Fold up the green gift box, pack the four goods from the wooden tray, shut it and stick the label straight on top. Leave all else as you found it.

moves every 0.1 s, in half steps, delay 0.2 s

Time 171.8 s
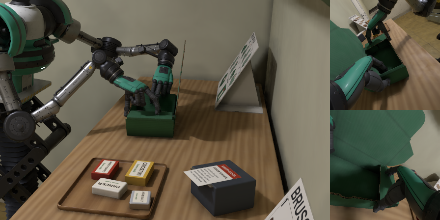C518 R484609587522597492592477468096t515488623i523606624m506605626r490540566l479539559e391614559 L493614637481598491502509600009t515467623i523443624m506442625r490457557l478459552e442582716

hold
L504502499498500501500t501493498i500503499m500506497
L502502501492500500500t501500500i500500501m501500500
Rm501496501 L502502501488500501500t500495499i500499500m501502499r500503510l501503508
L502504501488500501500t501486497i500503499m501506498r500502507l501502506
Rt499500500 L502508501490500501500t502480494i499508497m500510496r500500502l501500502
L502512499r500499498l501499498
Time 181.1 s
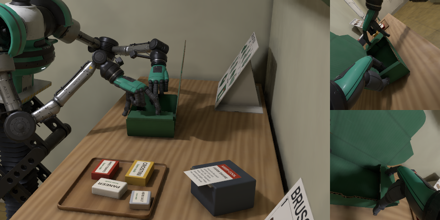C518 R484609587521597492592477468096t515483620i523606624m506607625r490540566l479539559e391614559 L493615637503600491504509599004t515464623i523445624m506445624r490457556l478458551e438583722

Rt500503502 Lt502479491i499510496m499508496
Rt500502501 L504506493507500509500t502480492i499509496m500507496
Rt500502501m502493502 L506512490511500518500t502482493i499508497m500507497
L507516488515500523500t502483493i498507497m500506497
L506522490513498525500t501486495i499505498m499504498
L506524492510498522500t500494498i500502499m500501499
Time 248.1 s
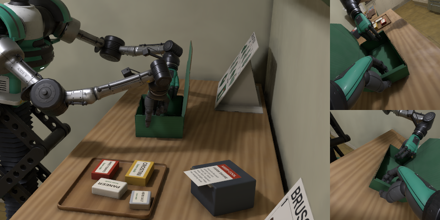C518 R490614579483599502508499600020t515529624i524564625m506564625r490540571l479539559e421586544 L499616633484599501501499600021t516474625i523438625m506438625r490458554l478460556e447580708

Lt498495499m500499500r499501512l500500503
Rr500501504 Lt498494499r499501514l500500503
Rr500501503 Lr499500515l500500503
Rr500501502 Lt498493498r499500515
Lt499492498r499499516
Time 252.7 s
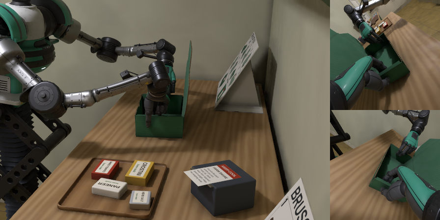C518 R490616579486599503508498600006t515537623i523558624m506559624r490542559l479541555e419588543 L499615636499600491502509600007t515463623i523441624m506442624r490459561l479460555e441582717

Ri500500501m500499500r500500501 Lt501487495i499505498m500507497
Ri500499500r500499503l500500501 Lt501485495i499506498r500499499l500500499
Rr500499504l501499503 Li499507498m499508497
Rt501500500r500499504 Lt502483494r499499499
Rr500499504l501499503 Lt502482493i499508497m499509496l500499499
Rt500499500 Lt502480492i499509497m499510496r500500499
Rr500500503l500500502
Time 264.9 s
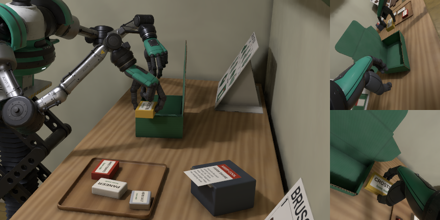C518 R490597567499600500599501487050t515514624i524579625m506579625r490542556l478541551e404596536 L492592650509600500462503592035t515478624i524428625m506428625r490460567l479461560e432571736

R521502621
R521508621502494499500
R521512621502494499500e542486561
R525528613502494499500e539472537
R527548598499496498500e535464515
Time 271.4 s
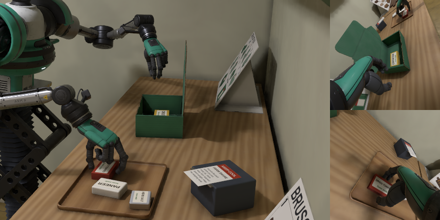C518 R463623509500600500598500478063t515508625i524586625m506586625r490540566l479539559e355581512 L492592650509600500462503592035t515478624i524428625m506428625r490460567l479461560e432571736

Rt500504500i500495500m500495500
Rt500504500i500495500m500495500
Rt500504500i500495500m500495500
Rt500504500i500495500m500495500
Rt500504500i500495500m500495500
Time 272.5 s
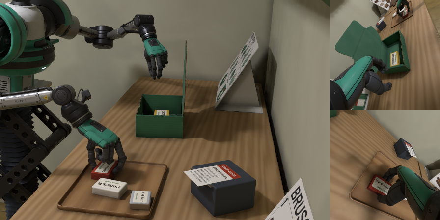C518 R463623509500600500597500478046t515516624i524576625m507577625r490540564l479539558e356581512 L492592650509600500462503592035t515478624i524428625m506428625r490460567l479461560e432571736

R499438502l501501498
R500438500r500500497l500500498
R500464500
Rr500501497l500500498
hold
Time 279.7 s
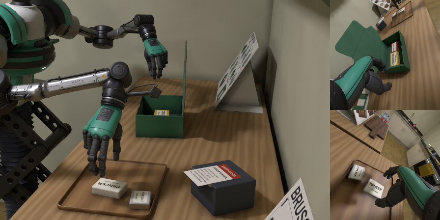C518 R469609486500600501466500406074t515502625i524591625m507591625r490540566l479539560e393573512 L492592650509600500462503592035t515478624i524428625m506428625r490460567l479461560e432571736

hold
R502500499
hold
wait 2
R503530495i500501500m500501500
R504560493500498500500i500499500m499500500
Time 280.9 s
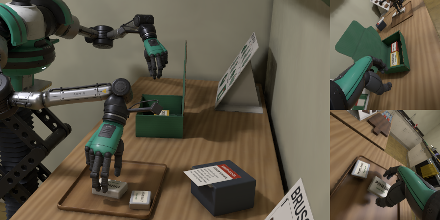C518 R470620485499600500467500406069t516505625i524589625m506590625r490540566l479539559e393577514 L492592650509600500462503592035t515478624i524428625m506428625r490460567l479461560e432571736

Rt500507500i500496500m500496500r500500499l500500499
Rt499498500i500501500m500499500r500500501l500500501
Rt499504500i500495500m500495500
Rt500504500i500495500m500495500
Rt500504500m500495500
R500500500t500504500i500495500m500495500
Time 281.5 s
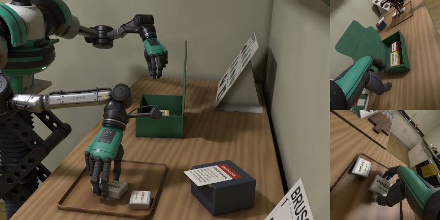C518 R470623485499600500467500406062t515509625i524585625m506586625r490540566l478539560e393577514 L492592650509600500462503592035t515478624i524428625m506428625r490460567l479461560e432571736

Rt500503500i500495500m500495500
Rt500504500i500495500m500495500
Rt500500499i499500500m500499500
Rt500506499i499498500m500498499r500500499l501500499
Rt501512499i499495500m500496499r500500497l501500497
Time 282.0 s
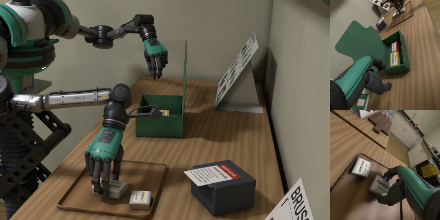C518 R470623485499600500467500406049t515513625i524578625m506578626r490540566l478539560e393577514 L492592650509600500462503592035t515478624i524428625m506428625r490460567l479461560e432571736

Rt501515498i500493499m500494498
R500492500r500500497l501500497
R500482500t501515498i500491499m500492499r500500497l501500497
R500460500r500500497
R500438500r500500497l500500498
R500438500m499492498r500500497l500500498
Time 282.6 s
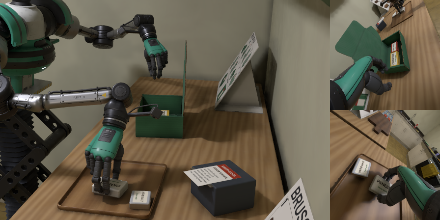C518 R470622485499600500467500406047t515515624i524577625m507578625r490540562l479539556e393577514 L492592650509600500462503592035t515478624i524428625m506428625r490460567l479461560e432571736

R500462500
R498490501r500501498l500501498
hold
hold
R495462533500482500500i499492499r499501499l500501499e479484485
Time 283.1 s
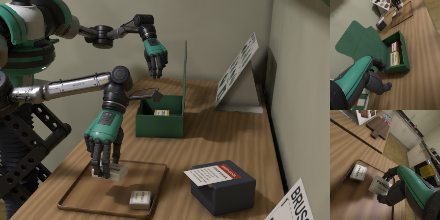C518 R470611485499600500467500405047t515515624i524577626m506577625r490540558l479539553e393574513 L492592650509600500462503592035t515478624i524428625m506428625r490460567l479461560e432571736

R488430568500462500500
R485428602500452500500
R490452621500450500500r500501499l500501499e475480486
R500474633501450502500e492482492
R512484634502450501500e510486499
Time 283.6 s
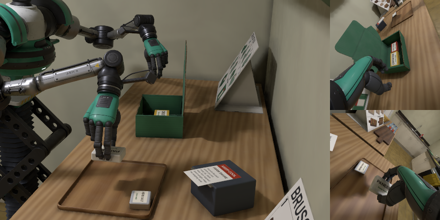C518 R468602496500600499487499401047t515515624i524577626m506577625r490541557l478541551e388571510 L492592650509600500462503592035t515478624i524428625m506428625r490460567l479461560e432571736

R526492632502450501500e532502512
R538494631502450501500e550514522
R548496628502450501500e562520530
R555496624502452501500e566522538
R559496623502452499500e568518543
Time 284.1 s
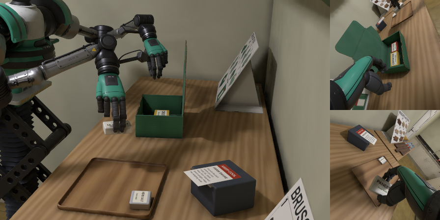C518 R472597528500600499529499404047t515515624i524577626m506577625r490542556l478542551e392570511 L492592650509600500462503592035t515478624i524428625m506428625r490460567l479461560e432571736

R556498621502452499500e565514546
R553500622502450499500e563510547
R549500623502450499500e560508550
R544500627502450499500e558506552
R540500628502452499500e555504555
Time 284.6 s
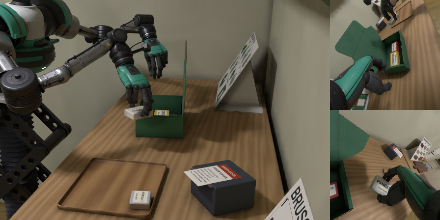C518 R485597559499600500566500425047t515515624i524577626m506577625r490542556l478542551e409574522 L492592650509600500462503592035t515478624i524428625m506428625r490460567l479461560e432571736

R536500629502452499500e551502558
R532502630502452499500e548502561
R530508631502452499500e542502563
R529520629502452499500e538504562
R532538616502450499500e528508555
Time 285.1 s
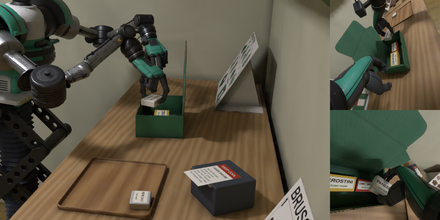C518 R494597588499600500589501454047t515515624i524577626m506577625r490542556l478542551e423575536 L492592650509600500462503592035t515478624i524428625m506428625r490460567l479461560e432571736

R531560595502454499500e514516544
R520566557502470499500
R508562523t500515498r500501500
R500558500501498498500
R499552496
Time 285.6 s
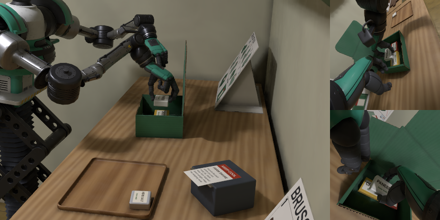C518 R501607618499600499600501495047t515515624i524577626m506577625r490542556l478542551e429577549 L492592650509600500462503592035t515478624i524428625m506428625r490460567l479461560e432571736

R498540499
R500526500t500512499i500494499m500495499
Rt500504500i500498500m500499500
R499516498t501500500i500501500m500501500
Rt501499500i500502500m500501500
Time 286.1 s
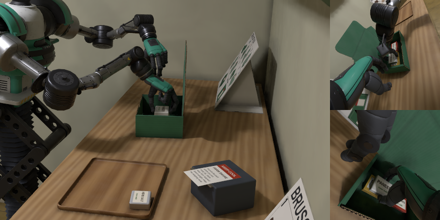C518 R501617618501600500600499496047t514515624i524577626m506577625r490543556l478542551e426581549 L492592650510600500462504592035t515478624i524428625m506428625r490460567l479461560e432571736

Rt501498500i500502500m500502500
Rt500498500i500503500m500503500
Rt500495500i500506500m500506500r500499501l500499501
Rt500497500r500498504
Ri500503500m500503500r500499504l501498505
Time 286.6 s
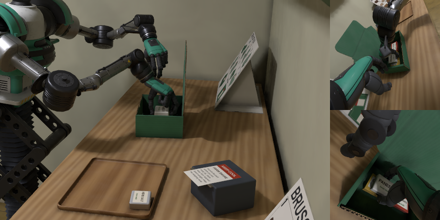C518 R501619618500600500600500496053t515512624i524580626m506580625r490543556l478542551e426582549 L492592650509600500462503592035t515478624i524428625m506428625r490460567l479461560e432571736

Rr500499507l501499504
Rl501499506
Rr500499505
R500492500r500500502l500499503
R500454500r500500501
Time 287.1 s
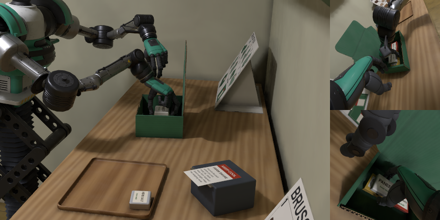C518 R501619618500600500600500496061t515509624i524584626m506584625r490540563l479540556e426582549 L492592650509600500462503592035t515478624i524428625m506428625r490460567l479461560e432571736

R496414495500502500500t500498500i500503500m500503500l500500501e517466493
R486404464500514500500
R473428426500528500500t500497500
R469456395500534500500t500496500i500503500m500503500
R469476380501536502500
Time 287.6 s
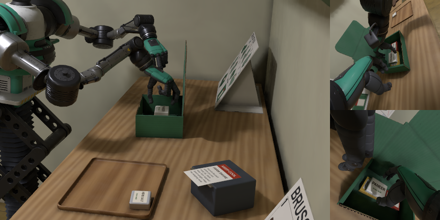C518 R500606616500600500600500492064t515508624i524587626m506587625r490540566l478539559e428577547 L492592650509600500462503592035t515478624i524428625m506428625r490460567l479461560e432571736

R470490376499536502500t500495500i500505500m500505500e454494432
R470496378499538502500t500497500i500503500m500503500e451492435
R470498378498538501500t500496500i500504500m500504500e447492436
R466500377500538500500e442494439
R459502376498536501500m500502500e438492442
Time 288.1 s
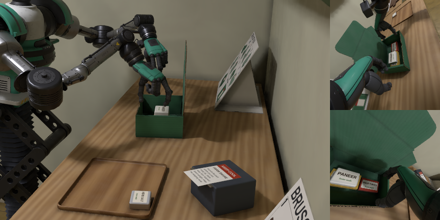C518 R493600587500600500593500463075t515502624i524592626m506592625r490540566l478539559e418575531 L492592650509600500462504592035t515478624i524428625m506428625r490460567l479461560e432571736

R458500379498536501500e435488445
R455500382499536502500e434484450
R451500385501536502500e431480453
R451498385500536500500e429474455
R453498384498536501500
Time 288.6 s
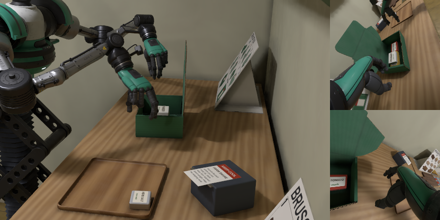C518 R484600557500600500577500436079t515500624i524594626m506594625r490540566l478539559e403573517 L492592650509600500462504592035t515478624i524428625m506428625r490460567l479461560e432571736

R461498380498538501500
R468500378498538501500
R482500376500536500500
R495500377500536500500
R511498376500536500500
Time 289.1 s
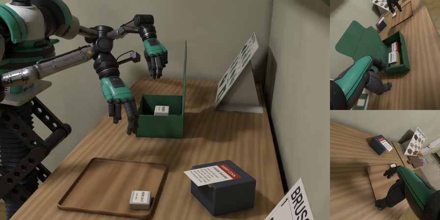C518 R474600527500600500552500415079t515500624i524594626m506594625r490540566l478539559e386566508 L492592650509600500462504592035t515478624i524428625m506428625r490460567l479461560e432571736

R524500377498536501500
R535504380498536501500e543504513
R543510384498536501500
R550516387498536499500
R552528396498536499500
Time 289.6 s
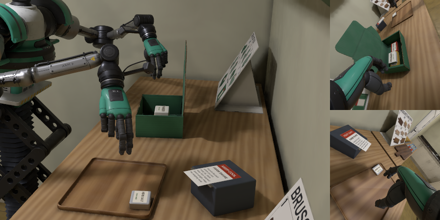C518 R478601496499600501524501403079t515500624i524594626m506594625r490540566l478539559e387565508 L492592650509600500462503592035t515478624i524428625m506428625r490460567l479461560e432571736

R543536424498530499500
R529540455498522499500
R515528479
hold
R502500501498500499500
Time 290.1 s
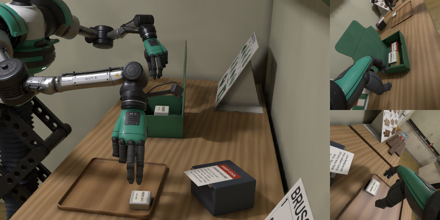C518 R488607475499600501498501400079t515500624i524594626m506594625r490540566l478539559e405567516 L492592650509600500462503592035t515478624i524428625m506428625r490460567l479461560e432571736

hold
hold
hold
R500530500t500502500i500499500m500498500
R500560500t500503500
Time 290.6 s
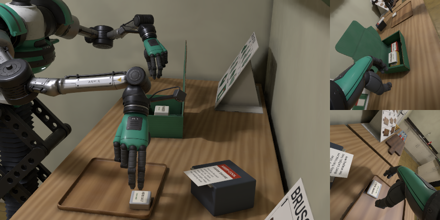C518 R489609474500600500495500400079t515500624i524594626m506594625r490540566l478539559e406567517 L492592650509600500462503592035t515478624i524428625m506428625r490460567l479461560e432571736

R500568500t501508501i499497500m500496500r500500498l500500498
R502550499t500504500i500497500m500496500r500500501l501500500
R500530500t500503500i500496500m500495500r500500501
R500518500i500496499m500497500l500500501
Ri499500500m500499500
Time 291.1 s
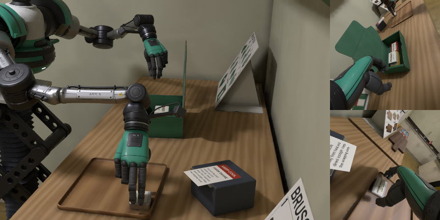C518 R489619473500600500495500400072t515505625i524592626m506591625r490540565l478539558e407571519 L492592650509600500462503592035t515478624i524428625m506428625r490460567l479461560e432571736

R500502500t500506500i500498500m500497500r500500499l500500499
Rt500501500i500498500m500499500r499500500l501500500
Rt500504500i500495500m500497500r500500499l500500499
Ri500497500m500496500r500500501l500500501
Rt500503500i500495500m500495500
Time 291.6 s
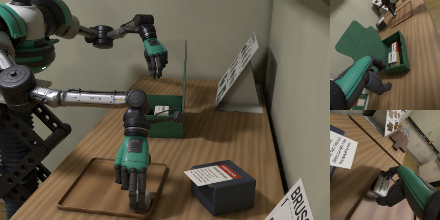C518 R489623473500600500495500400063t515509625i524587625m506586625r490540566l479539559e407572519 L492592650509600500462503592035t515478624i524428625m506428625r490460567l479461560e432571736

Rt500503500i500495500m500495500
Rt500499500i500495500m500501500
Rt500502500i500499500m500499500r500500499
Rt500509499i500498500m500497499r500500498l500500498
Rt501515499i500495500m500493499r500500497l501500497
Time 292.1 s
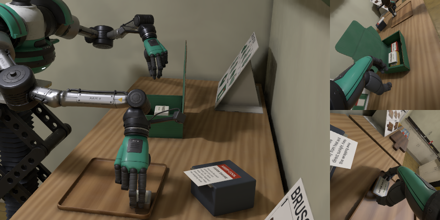C518 R489623473500600500495500400058t515509625i523582625m506582625r490540567l479539560e407572519 L492592650509600500462503592035t515478624i524428625m506428625r490460567l479461560e432571736

R498492501t501515499i500494500m500493499r500500497
R498482501t501515499i499492500m500491499r500500497l501501497
R500462500i499491499r500500497
R500438500r500500497l500500498
R500438500t501515498r500500497l500500498e499474490
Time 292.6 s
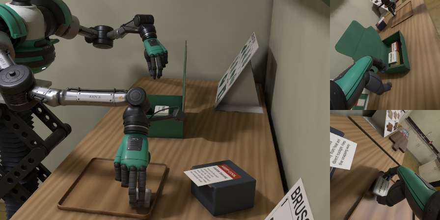C518 R489622473500600500495500400056t515512625i524582626m506582625r490540563l479539557e406571519 L492592650509600500462503592035t515478624i524428625m506428625r490460567l479461560e432571736

R498462501
Ri500493499r500501497l500501498
R500500500
hold
R500494506500498500500r500501498l500501498
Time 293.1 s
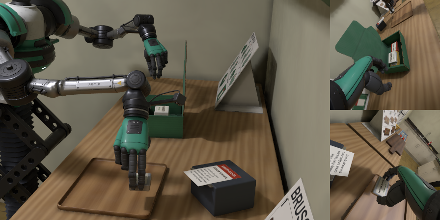C518 R489612474500600500495500400055t515511624i524581625m506581625r490541558l479540553e406567517 L492592650509600500462503592035t515478624i524428625m506428625r490460567l479461560e432571736

R494462531500484500500
R487432564500466500500
R481432597500456500500r499502499
R479454618501454502500
R484476629501454502500
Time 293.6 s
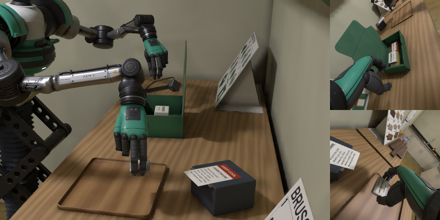C518 R488603481500600500510500400055t515511624i524581625m506581625r490542556l478542551e401567514 L492592650509600500462503592035t515478624i524428625m506428625r490460567l479461560e432571736

R491484633502454501500e472496487
R498490633502452501500
R504492634502452501500
R510494634501454502500
R517496634502454501500
